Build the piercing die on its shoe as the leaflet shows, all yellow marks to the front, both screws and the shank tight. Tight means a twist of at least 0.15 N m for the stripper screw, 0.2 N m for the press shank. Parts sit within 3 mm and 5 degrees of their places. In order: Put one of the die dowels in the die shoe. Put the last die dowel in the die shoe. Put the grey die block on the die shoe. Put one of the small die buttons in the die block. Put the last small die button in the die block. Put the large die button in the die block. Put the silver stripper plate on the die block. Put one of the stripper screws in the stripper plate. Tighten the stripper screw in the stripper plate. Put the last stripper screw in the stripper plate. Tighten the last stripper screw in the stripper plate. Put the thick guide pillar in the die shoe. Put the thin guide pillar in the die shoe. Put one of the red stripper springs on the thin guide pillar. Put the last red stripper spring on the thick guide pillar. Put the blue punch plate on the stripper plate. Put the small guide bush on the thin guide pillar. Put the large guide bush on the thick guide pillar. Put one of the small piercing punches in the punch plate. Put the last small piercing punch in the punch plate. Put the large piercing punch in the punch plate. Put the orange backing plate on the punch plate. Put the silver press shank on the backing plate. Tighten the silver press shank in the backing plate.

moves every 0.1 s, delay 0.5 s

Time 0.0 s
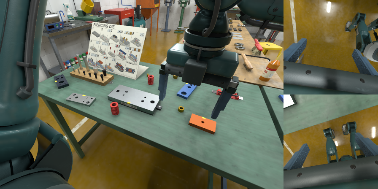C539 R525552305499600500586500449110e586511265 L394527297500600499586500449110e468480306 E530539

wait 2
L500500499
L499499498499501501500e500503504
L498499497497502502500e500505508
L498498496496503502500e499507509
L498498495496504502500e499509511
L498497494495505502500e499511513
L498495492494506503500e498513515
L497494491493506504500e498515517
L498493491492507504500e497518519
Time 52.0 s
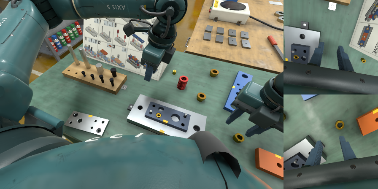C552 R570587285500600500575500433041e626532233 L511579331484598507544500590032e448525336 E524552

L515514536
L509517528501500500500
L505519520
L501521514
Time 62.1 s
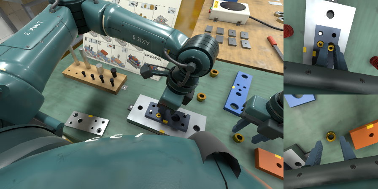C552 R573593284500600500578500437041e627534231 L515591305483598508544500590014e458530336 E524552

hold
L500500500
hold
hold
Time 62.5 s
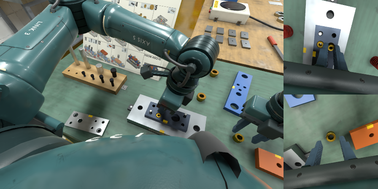C552 R573593284500600500578500437041e627534231 L514591305483598508544500590014e459530336 E524552

hold
hold
L500500500500500500512
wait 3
R500502500 L500499500
R500508500 L497490502
R501513500 L492481505500500499500
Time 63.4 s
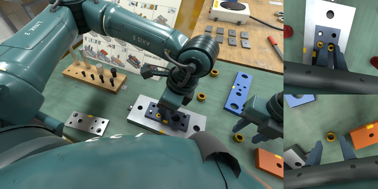C552 R573593284500600500578500437041e627534231 L514591305483598508544500590020e458530336 E524552

R501514500 L480477511499500497500
R500513500500500500460 L468478517498500496500
R499507500 L461482521497500495500
L459485522497500495500
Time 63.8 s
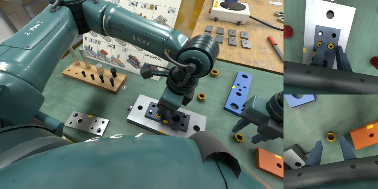C552 R573594284500600500578500437041e627535231 L514590305483598508544500590026e458529336 E524552

R500500500 L459488522498500496500
L459490522498500496500
L459492522497500496500
L461496521497500496500
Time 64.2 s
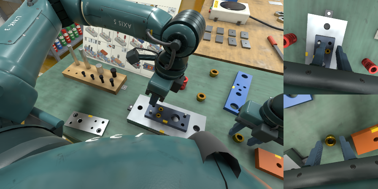C552 R574599284500600500578500437033e626537231 L504581311488599506544500590026e437526336 E524552

L470503517499500497500
L481508511499500498500
L491506505
hold
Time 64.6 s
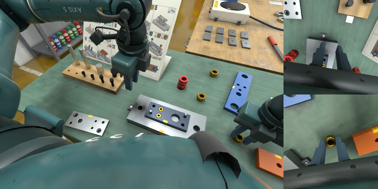C552 R574599284500600500578500437025e627537231 L485575321496600503544500590026e411529328 E524552

hold
hold
hold
R496489501
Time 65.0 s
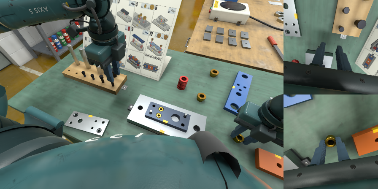C552 R574599284500600500578500437025e627537231 L474577327500600500544500590026e400532321 E524552

R489477503
R474473507
R461474510
R453477513e479485546
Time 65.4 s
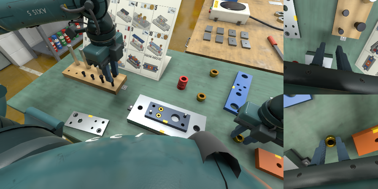C552 R574599284500600500578500437025e626537231 L474577327500600500544500590026e400532321 E524552

R451481513e473484547
R450485513e468487546
R449488514e464490544
R449494514e462492540
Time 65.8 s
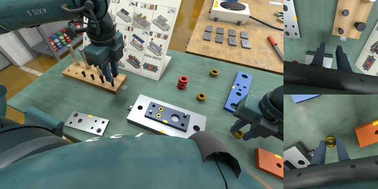C552 R565590286500600500578500437025e623532242 L474577327500600500544500590026e400532321 E524552

R452501513 L500501500
R466511509
R482518504
R493513501
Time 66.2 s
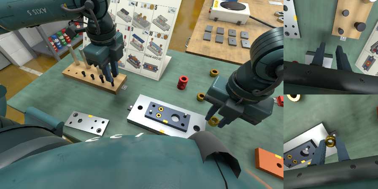C552 R544582292501600500578499437025e609526263 L474577327500600500544500590026e400532321 E524552

hold
hold
R501500500
hold
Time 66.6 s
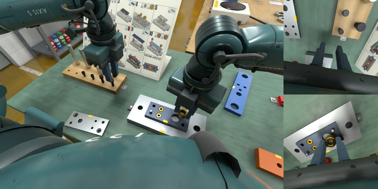C552 R526584297501600500578499437025e596527274 L474577327500600500544500590026e400532321 E524552

hold
R500501501
R501503501
R501504501
R500504500
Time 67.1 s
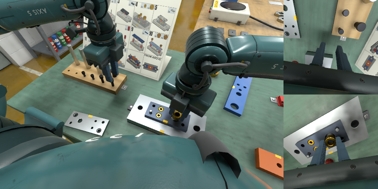C552 R525586297500600500578500437025e596528275 L474577327500600500544500590026e400532321 E524552

R500504500
R500505500
R500505500
R501507500
R501505501
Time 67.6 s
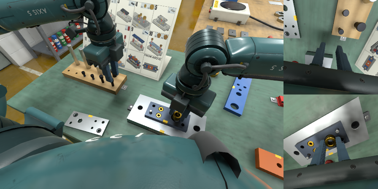C552 R525588298500600500578500437025e596529275 L474577327500600500544500590026e400532321 E524552

hold
hold
R501500500500500500511
hold
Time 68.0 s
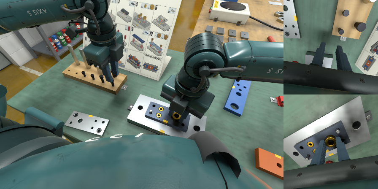C552 R525590297500600500578500437025e596530275 L474577327500600500544500590026e400532321 E524552

hold
R500500500
R501499500
R502492499
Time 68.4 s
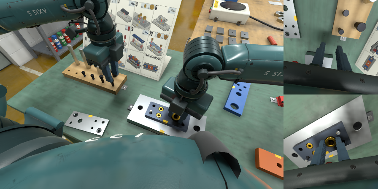C552 R525590297500600500578500437025e596530275 L474577327500600500544500590026e400532321 E524552

R505483496
R512475490
R519471485
R522471482
R522474482
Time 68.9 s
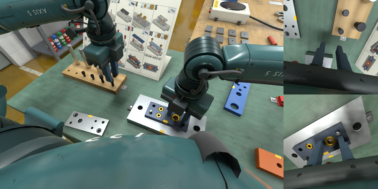C552 R526590297500600500578500437036e597529274 L474577327500600500544500590026e400532321 E524552

R518483485
R513492489
R507497494
hold
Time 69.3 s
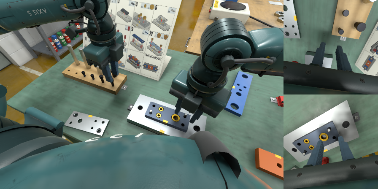C552 R532579292500600500578500437036e604524267 L474577327500600500544500590026e400532321 E524552

hold
hold
B496500500
B484500501
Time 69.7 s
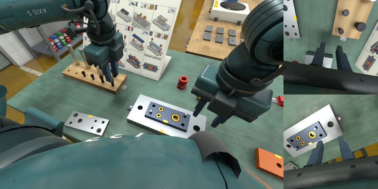C552 R539572286500600500578500437036e609522261 L474577327500600500544500590026e400532321 E524552

R500500499 B468500502
B455500502
B448500502
B449500502
B457500502
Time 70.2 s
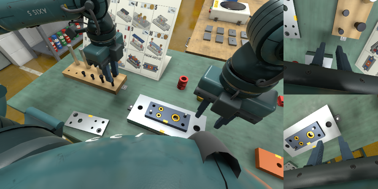C552 R539572286500600500578500437036e608522260 L474577327500600500544500590026e399532319 E524552

B470500501
B486500501
hold
hold
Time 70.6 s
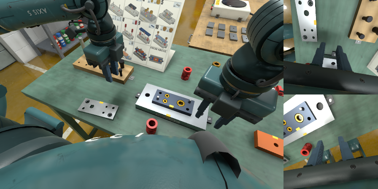C552 R539572286500600500578500437036e608522259 L474577327500600500544500590026e399532318 E524552

hold
hold
hold
hold
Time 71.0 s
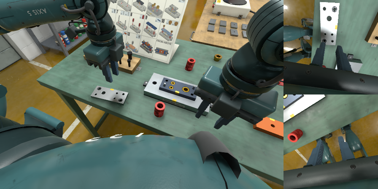C552 R539572286500600500578500437036e610522262 L474577328500600500544500590026e400532321 E524552

R506491498 L498499500500492500500
R515483494 L495499500500483500500
R529482489 L495501499500475500500
R540486485 L496503499500470500540
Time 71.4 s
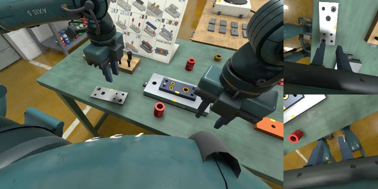C552 R539572286500600500578500437036e609522261 L474577327500600500544500590026e400532321 E524552

R546491483 L496504500500468500540
R548495482 L495505500500467500540
R548497482e521509446 L495506499500467500538
R548499482e516509445 L496505499500467500500
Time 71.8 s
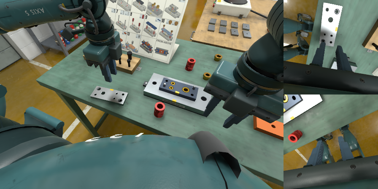C552 R546567283500600500578500437036e614521254 L472577327500600500522500598026e399532320 E524552

R548502482 L496505500501467500500
R545506483 L496505500501467500500
R533510487 L496505500500467500500
R521512492 L496505500500467499500
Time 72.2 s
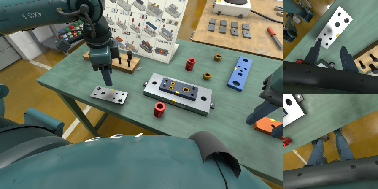C552 R566564275499600500578501438036e625524231 L470579327500600499473500596056e396533318 E524552

R510509497 L497506500500467499500e497499496
R503503499500500499500 L498507500500468500500e498498498
L498506500500468500500
L498507500500467500500
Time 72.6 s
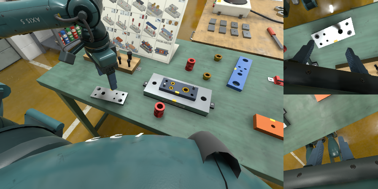C552 R585566268499600500578501437036e629530210 L468581327500600500429500570076e395534317 E524552

L499507500500467500500
L499506500500467500500
L499506500500467500500
L499506500500467500500
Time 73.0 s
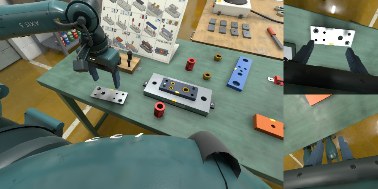C552 R587568266500600500578500438036e629531207 L467584327500600500404500528076e393534315 E524552

L499507500500467500500
L500507500500467500500
L500507500500467500500e500499499
L500506500500467500500e498497499
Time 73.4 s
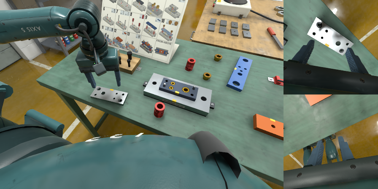C552 R587568266500600500578500438036e629531207 L467587327500600500401500484076e393535315 E524552

L499506500501467500500
L499507500501469500500
L500508500500475499500
L500508500500483499500
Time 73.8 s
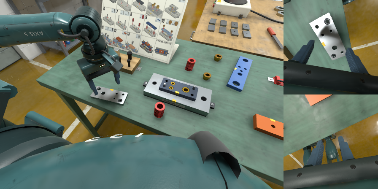C552 R587568266500600500578500438036e629531207 L467590327500600500426500433076e393536315 E524552

L500505500500491500500
hold
hold
hold
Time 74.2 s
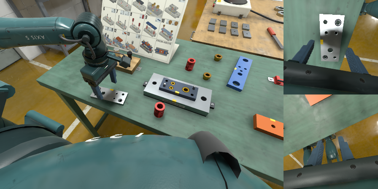C552 R587568266500600500578500438036e629531207 L466593327500600500463500407076e392536314 E524552

L500508500500499500500
L500516500
L499518500499499500500
L499514500
L500507499
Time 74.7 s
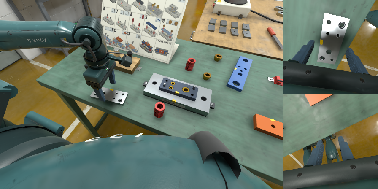C552 R587568267500600500578500438036e629531207 L466594327500600500471500404076e392537314 E524552

hold
L500500500
L500500500500500500460
L500500500500500500460
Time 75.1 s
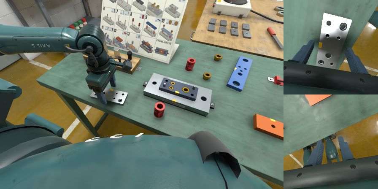C552 R587568266500600500578500438036e629531207 L466601327500600499472499404076e393539315 E524552

L500500500500500500460
L500500500500500500460
L500500500500500500490
L500500500500500500490
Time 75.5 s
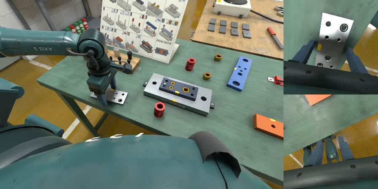C552 R587568266500600500578500438036e629531207 L466602327500600499472500404075e393539315 E524552

L500500500500500500490
hold
hold
hold
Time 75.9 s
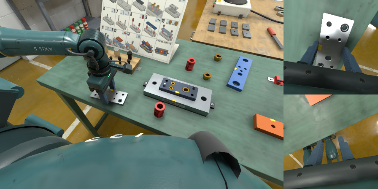C552 R587568266500600500578500438036e629531207 L466602327500600500472500404056e393539315 E524552

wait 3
L500500501
hold
hold
L502492500500505500500
L505485500500512500500
L511481500501521500500
L516480500501529500500
L519483500500533500500
L520486500500533500500e519493515
Re500497498 L521489499500533500500e520492515
L522490499500533500500e522495515
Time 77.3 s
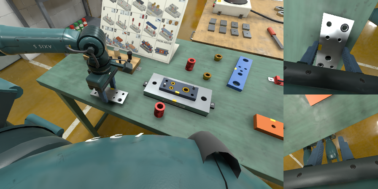C552 R587568266500600500578500438036e629531207 L468598327500600499460500408056e394538316 E524552

L522490499500533500500e522497514
L522490500501533500500e522496513
L522491499500534500500e522495512
L522491499500534500500e522495511
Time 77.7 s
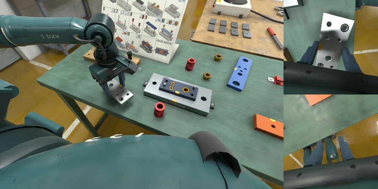C552 R587569266500600500578500438036e629531206 L476592327500600500421500439056e402536323 E524552

L522492500500533500500e522495510
L522493500500533500500
L522493499500533500500
L522492499500533500500
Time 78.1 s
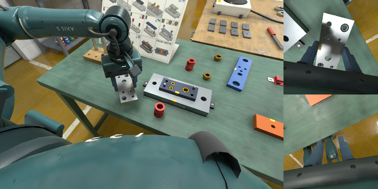C552 R587568267500600500578500438036e629531206 L485589326500600500402500479056e410534327 E524552

L522492499501533500500
L523493499501534500500
L523494499500534500500
L522494500500533500500
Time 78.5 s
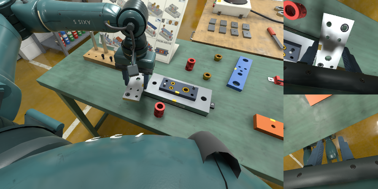C552 R587568266500600500578500438036e629531206 L496585326500600500407500537056e423532333 E524552

L522494500500533500500
L523494499500533500500e522497503
L523495499500533500500e522497502
L523496499500533500500e523497501
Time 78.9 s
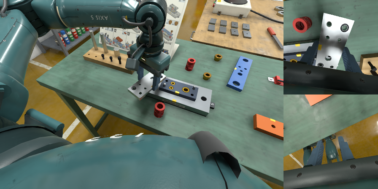C552 R587568266500600500578500438036e629531206 L506583326500600500438500578056e433532336 E524552

L523499499500533500500e524498500
L522500499500532500500
L517504500500525500500
L511507500501516500500
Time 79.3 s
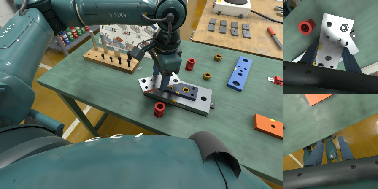C552 R587569267500600500578500438036e629531206 L516582325500600500484500599056e443532337 E524552

L505505499500508500500
hold
L500498500
hold
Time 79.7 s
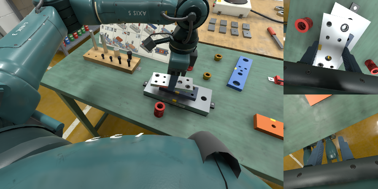C552 R587568266500600500578500437036e628530207 L526581325500600500532500595056e452531337 E524552

L501498501
L505499503
L509501506
L510502507501499500500
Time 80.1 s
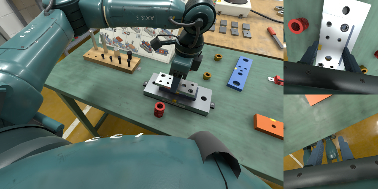C552 R587568266500600500578500438036e629531207 L528584325500600500542500591056e454532337 E524552

L509501507
L506500504500499500500
hold
hold
hold
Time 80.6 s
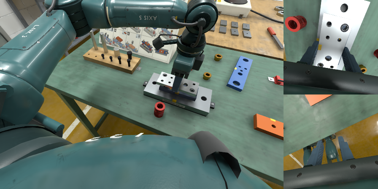C552 R587568266500600500578500438036e629530207 L530584327500600500542500591056e457533336 E524552

hold
hold
L501499500
L501501499
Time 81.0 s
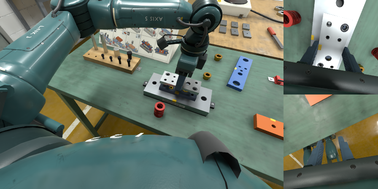C552 R587568266500600500578500438036e629530207 L532585328500600500541500591056e458533336 E524552

L501503499
L500503499
L500502500
L500502500
L500503500
L500504499
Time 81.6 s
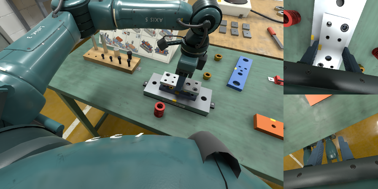C552 R587568266500600500578500438036e629530207 L533586328500600500541500591056e458534336 E524552

L500503499
L500502500
L500502500
L500502500
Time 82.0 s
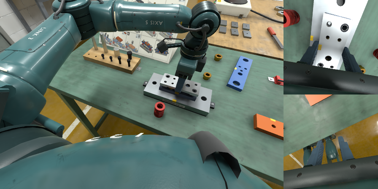C552 R587568266500600500578500438036e629531207 L533588328500600500540500591056e458535336 E524552

L500501499
hold
hold
L500498500500500500500
